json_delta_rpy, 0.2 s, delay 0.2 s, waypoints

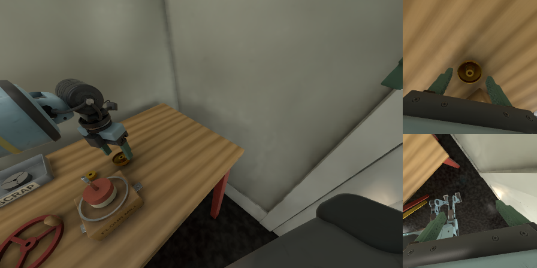R 299 -399 344, 0 0 -100, 0 -100 0, 110. L 594 131 53, -1 0 -100, -55 -84 1, 73. Base. Camera 223 -29 411, 69 -26 -68, -35 -93 0

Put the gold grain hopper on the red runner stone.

{"left": {"position": {"x": 1.9, "y": -0.7, "z": -24.0}, "rotation": {"roll": 0.0, "pitch": -0.6, "yaw": -0.5}}}
